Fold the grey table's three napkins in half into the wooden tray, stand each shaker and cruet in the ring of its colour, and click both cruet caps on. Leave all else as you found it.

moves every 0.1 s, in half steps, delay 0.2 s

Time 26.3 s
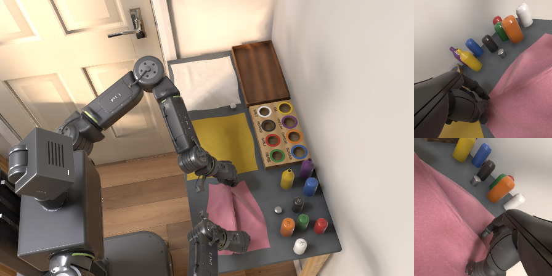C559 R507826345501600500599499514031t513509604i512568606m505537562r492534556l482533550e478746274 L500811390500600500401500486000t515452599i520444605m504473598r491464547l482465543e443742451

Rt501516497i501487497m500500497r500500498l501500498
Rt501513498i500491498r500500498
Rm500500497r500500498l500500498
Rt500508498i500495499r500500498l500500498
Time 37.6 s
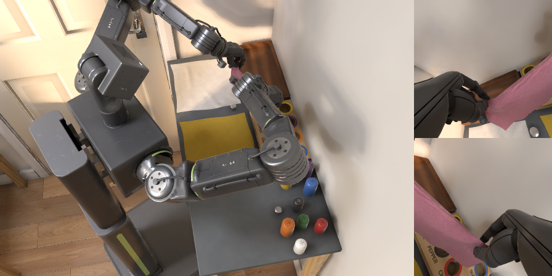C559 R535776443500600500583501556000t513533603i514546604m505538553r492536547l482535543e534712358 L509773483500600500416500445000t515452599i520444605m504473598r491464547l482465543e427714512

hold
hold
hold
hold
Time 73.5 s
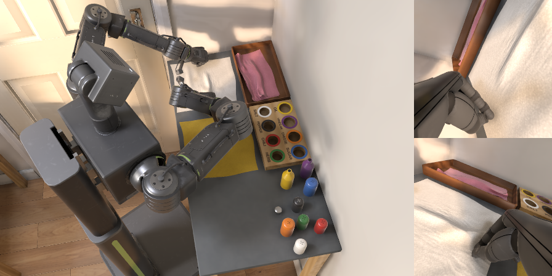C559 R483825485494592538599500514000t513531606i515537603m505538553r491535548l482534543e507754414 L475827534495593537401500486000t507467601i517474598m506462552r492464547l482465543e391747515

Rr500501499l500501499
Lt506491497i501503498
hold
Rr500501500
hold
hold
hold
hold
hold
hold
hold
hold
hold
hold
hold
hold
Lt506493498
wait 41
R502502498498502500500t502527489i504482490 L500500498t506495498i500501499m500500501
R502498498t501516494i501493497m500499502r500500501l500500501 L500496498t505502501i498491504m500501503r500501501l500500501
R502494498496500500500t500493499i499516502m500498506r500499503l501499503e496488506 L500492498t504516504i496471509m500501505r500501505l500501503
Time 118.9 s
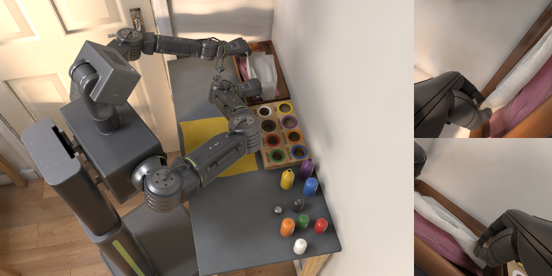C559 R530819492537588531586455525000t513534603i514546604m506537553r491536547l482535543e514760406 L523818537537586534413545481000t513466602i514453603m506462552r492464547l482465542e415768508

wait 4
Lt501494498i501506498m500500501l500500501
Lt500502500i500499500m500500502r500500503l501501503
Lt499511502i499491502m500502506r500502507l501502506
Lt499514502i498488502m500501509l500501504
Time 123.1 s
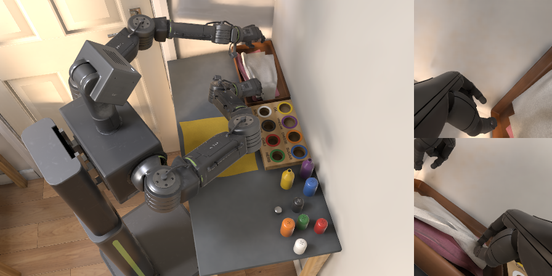C559 R530819492538587531585454525000t513534603i514546604m506537553r491536547l482535543e514760406 L533806540528590533409536478016t513481604i512442605m506463562r492466555l482467550e428754507

hold
hold
hold
hold
Re502506498 Le504498500
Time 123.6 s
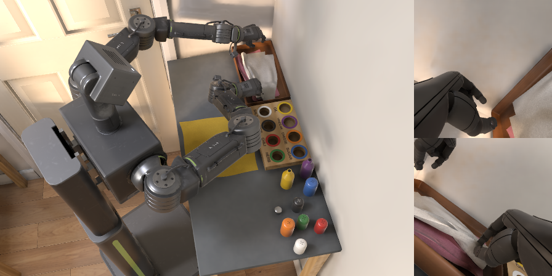C559 R530819492538587531585454525000t513534603i514546604m506537553r491536547l482535543e514760406 L534805540528590533409536478016t513481604i512442605m506463562r492466555l482467550e429753507

hold
Re508514497 Le502508502
R500496496e510516497 L498494496e500512504
Re512520495 Le498520504
Re512522495 Le498520504
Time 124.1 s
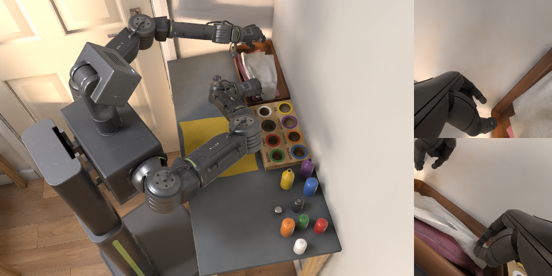C559 R530818492538587531585454525000t513534603i514546604m506537553r491536547l482535543e515761406 L534805540528590533409536478016t513481604i512442605m506463562r492466555l482467550e429753508

Re510520497 Le498522502
Re508514499 L498498496e500524502
Re506506502 Le500524502
Re504502502 Le500522500
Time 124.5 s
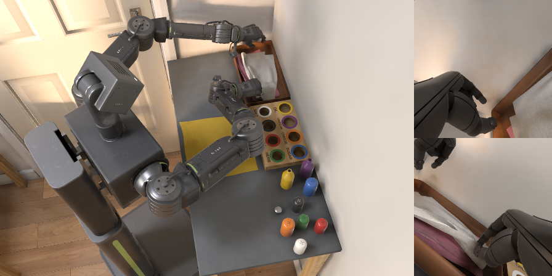C559 R530819492538587531585454525000t513534603i514546604m506537553r491536547l482535543e517764405 L533805540528590533409536478016t513481604i512442605m506463562r492466555l482467550e428756509

Re502502504 Le500520500
R500500498 L498498498
Re500502502 Le504512500
hold
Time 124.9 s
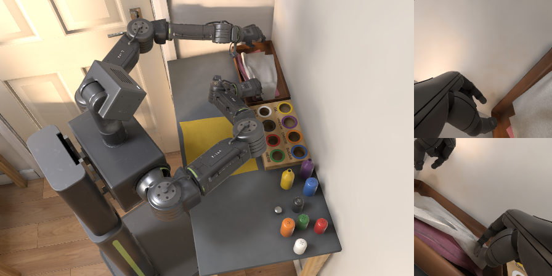C559 R530818492538587531585454525000t513534603i514546604m506537553r491536547l482535543e518765405 L533805540528590533409536478016t513481604i512442605m506463562r492466555l482467550e427760509

hold
hold
hold
L508502497498500500500t500496500i500502500
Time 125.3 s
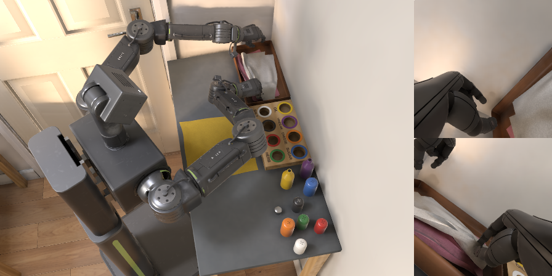C559 R530819492538587531585454525000t513534603i514546604m506537553r491536547l482535543e518764405 L533805540528590533409536478016t513481604i512442605m506463562r492466555l482467550e427761509

L516506495496502498500t500495500i500504500
L526512496492502495500t500495500
L535518495490504495500t500496500i500504500
L536522497488504495500t500496500i501504500
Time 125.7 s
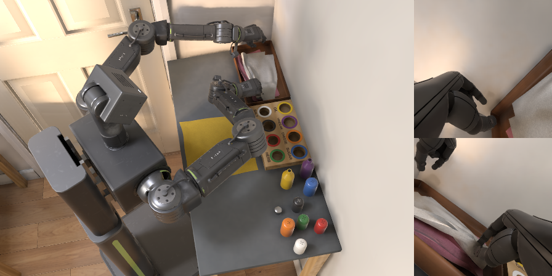C559 R530819492538587531585454525000t513534603i514546604m506537553r491536547l482535543e518764405 L535806540529591531409536478011t513477605i512444605m506463562r492466555l482467550e428761509

L536526497488504495500t500496500i501504500
L530530498489504493500t500496500i501504500
L526530498489504493500t500496500i500504500
L520534498490504495500t500496500i500504500
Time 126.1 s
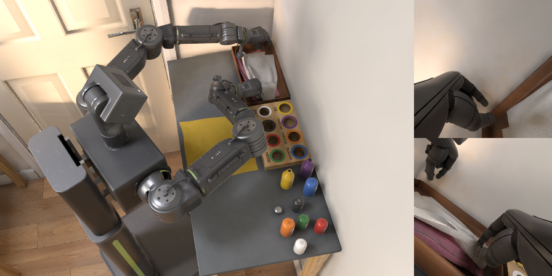C559 R530819492538587531585454525000t513534603i514546604m506537553r491536547l482535543e518765405 L541810540531592525410537477004t513472605i513448605m506463562r492466555l482467550e434764506

R498498498 L516536495t500495500i500504500
L512540495496502498500t500495500i501504500
L510540495496502498500t500495500i501504500
L506536496i501504500
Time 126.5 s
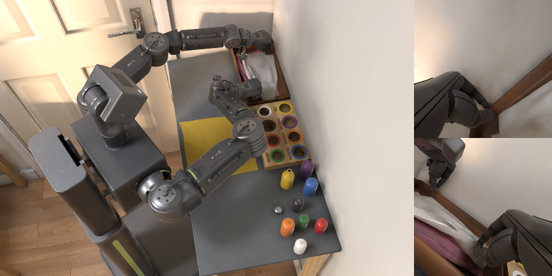C559 R530819492538587531585454525000t513534603i514546604m506537553r491536547l482535543e518765405 L545816540534592519410538477000t513468605i513453605m506463562r492466555l482467550e439769502

L502530496t500498499i500502499
L500518496498500500500t500492498i500507498m500500499r500500499l500500499
L498508496t500494498i500505498m500500497r500500497l500500498
hold
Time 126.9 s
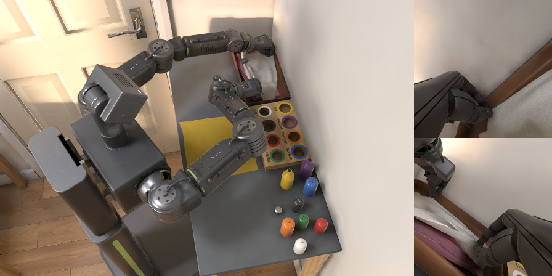C559 R530819492538587531585454525000t513534603i514546604m506537553r491536547l482535543e518765405 L546822540535592517410538477000t513465605i514455605m506463562r492466555l482467550e443775499

Lm500500497l500500498
Lr500499498l500500498
Lm500500498
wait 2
L495496492i501504499
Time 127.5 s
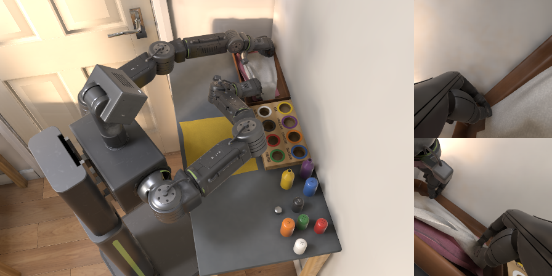C559 R530819492538587531585454525000t513534603i514546604m506537553r491536547l482535543e518765405 L546823540535592517410538477000t512464605i514455605m506463557r492465551l482467546e444776498

hold
hold
hold
L496496496
Lt500496498
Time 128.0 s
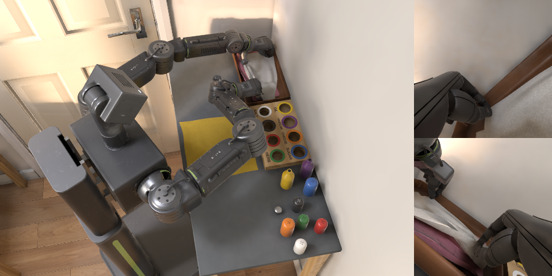C559 R530819492538587531585454525000t513534603i514546604m506537553r491536547l482535543e518765405 L546823539535592517410538477000t513464604i514455606m506463557r492465551l482467546e443776498

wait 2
L496498496
L496500496
L496502494
hold
L498502494
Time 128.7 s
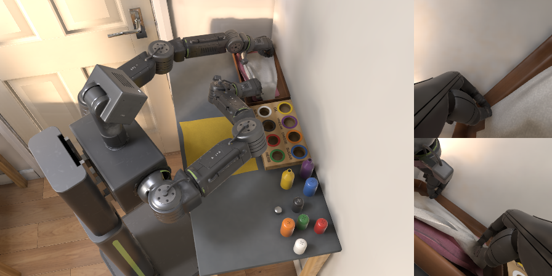C559 R530819492538587531585454525000t513534603i514546604m506537553r491536547l482535543e518765405 L546823540535592516410538477000t512464604i514455606m506463557r492465551l482467546e443776498

hold
L496502496
L496500496i501503499
L496500496
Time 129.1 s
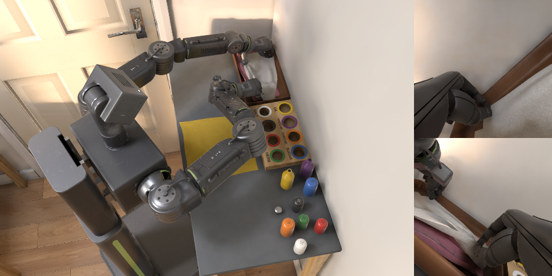C559 R530819492538587531585454525000t513534603i514546604m506537553r491536547l482535543e518765405 L546823539535592516410538477000t512464604i514455606m506463557r492465551l482467546e443776498

Lt501494498i501506498
Lt501493497i501507497m500500499r500500498l500499499
Lm500500498l500499498
Lt501493498
Li500507498m500499498r499499498
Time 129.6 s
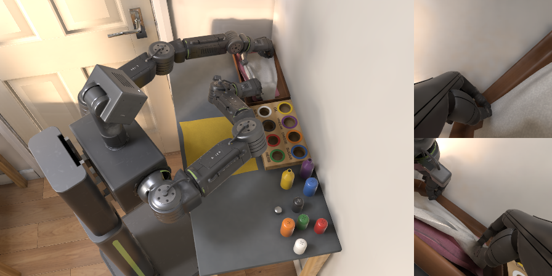C559 R530819492538587531585454525000t513534603i514546604m506537553r491536547l482535543e518765405 L546824539535592517410538477000t513464604i515456605m506463557r492465550l482466546e443776498

L496498494t501492498l500500499
hold
Li501508497
hold
hold
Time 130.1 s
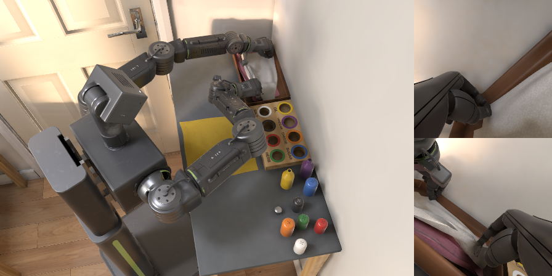C559 R530819492538587531585454525000t513534603i514546604m506537553r491536547l482535543e518765405 L546824539535592517410538477000t512463604i514455606m506462554r491465548l482466544e443776498

hold
L498500496
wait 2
L494500498
L492500499
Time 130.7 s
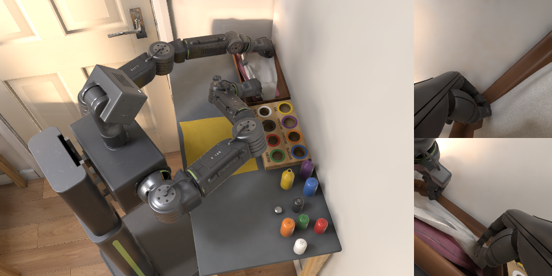C559 R530819492538587531585454525000t513534603i514546604m506537553r491536547l482535543e518765405 L546824539535592517410538477000t512463604i514455606m506462554r491465548l482466544e443777498

L490500499
L490500501
L490500501
L490500503
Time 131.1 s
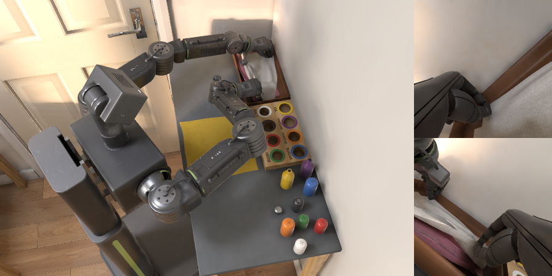C559 R530819492538587531585454525000t513534603i514546604m506537553r491536547l482535543e518765405 L546824540535592516410538477000t512462604i514455606m506462554r491465548l482466544e443777498

L488500501
L488500501
L488500501
L490500501
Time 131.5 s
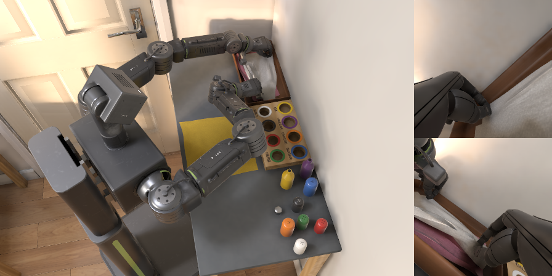C559 R530819492538587531585454525000t513534603i514546604m506537553r491536547l482535543e518765405 L545824540535592516410538477000t512462604i514455606m506462554r491465548l482466544e442777499

L490500503
L490500503
L488500503
L488500503
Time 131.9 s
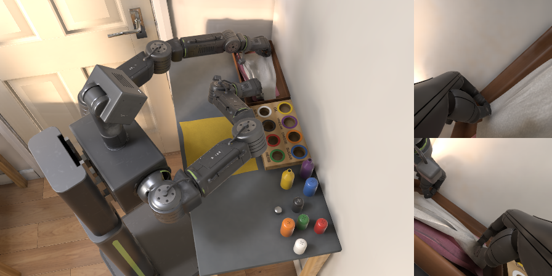C559 R530819492538587531585454525000t513534603i514546604m506537553r491536547l482535543e518765405 L543824541535592516410538477000t512462604i514454606m506462554r491465548l482466544e441777500

L488500501
L490500501
hold
hold
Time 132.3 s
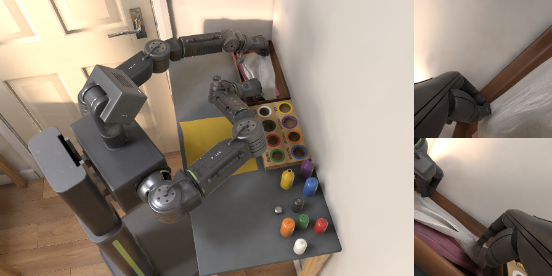C559 R530819492538587531585454525000t513534603i514546604m506537553r491536547l482535543e518765405 L542824542535592517410538477000t512462604i514454606m506462554r491465548l482466544e439777501

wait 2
Rt500504498i500496498m500500502r500499501l500500501
Rt500493501i499506501m500499506r500497503l501499504
Rt499486502i498512502m500498506r500498507l500499505
Rt500484502i499514502m499500507l501498506
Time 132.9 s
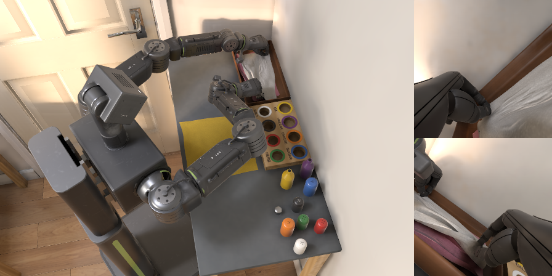C559 R530819492538587531585454525000t513534603i514546604m506537553r492536547l482535543e518765405 L542824543535592516410538477000t512462604i514454606m506462554r491465548l482466544e439777501

Rt499489501i499509501
Rt500495500r500500502
Rt500499500m500500502l500500501
Rr500500501
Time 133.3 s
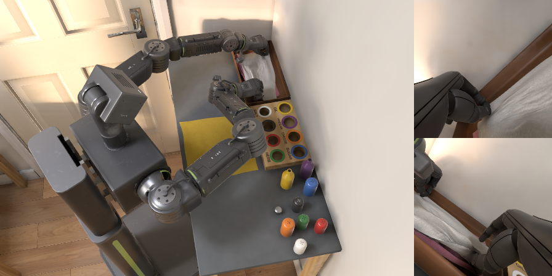C559 R530819492538587531585454525015t513520605i513559606m505536561r492534554l482533549e518765405 L542824543535592516410538477000t512462604i514454606m506462554r491465548l482466544e439777501

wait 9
R498494498500500502500 L496492498t501496499i501507498
R494490496500500504500 L496484496t501506500i500498499m500501503r500500501l501501503
R490482495500500506500e502482500 L496472496t500516501i499488500m500501506r500501505l500501503
R486478495500500506500 L494460494502500500500t500517500i498483500m500501507r500501504l500501505
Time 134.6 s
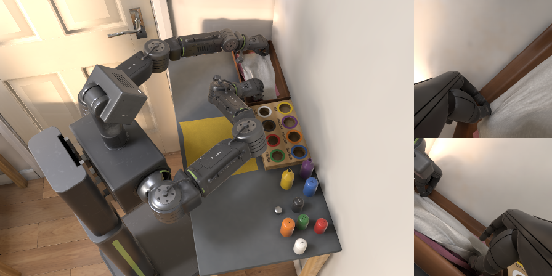C559 R530818492537587531585455525017t513519605i513560606m505536562r492534555l482533550e518765405 L541824543535592516410538477000t512463604i514454606m506462554r491465548l482466544e439777501

R484476495500500506500 L489456489504500502500t500515500i499487500
R482476495500500506500 L481454486504500504500r500500502l501500503
R483478493499500508500 L473460484504498506500m499500501
R481478492e494464506 L469464484503498508500r500500502
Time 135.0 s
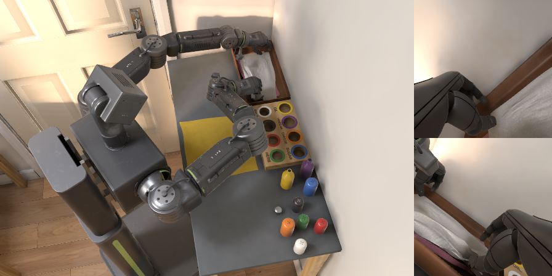C559 R528815492534589531587458526017t513519605i513560606m505536562r492534555l482533550e518762405 L541818542534592518410538478016t513480604i513440606m506464561r491466552l482467549e437773503

R481480492499498508500e494456504 L465468483501498508500
R481480492497498508500e492456505 L463472483501500508500
R483480493497496508500e496464500 L459476483499500510500r500501501
R483480493497496508500e496468500 L461478481499500510500
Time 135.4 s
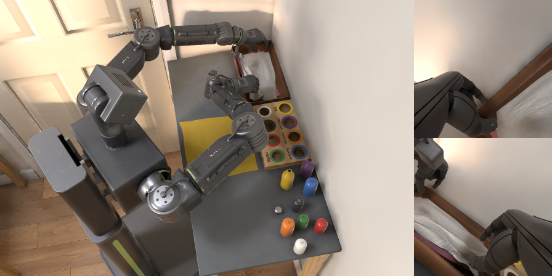C559 R525812491531590531588461526017t513519605i513560606m505536562r492534555l482533550e518757405 L536813541530593519409534477018t513482604i513439605m505464562r491466554l482467550e431767507

R485484491498496506500e496470498 L465484485
R489488491498498506500e496474498 L471488488500500506500
Re496486502 L481494490
hold
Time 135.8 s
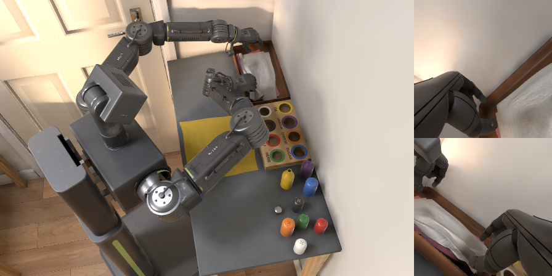C559 R522810490527592530589465528017t513519605i513560606m505536562r492534555l482533550e517751405 L530810538526595519407530477018t513482604i513439605m505464562r491466555l482467550e425763510

hold
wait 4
L500498498
hold
hold
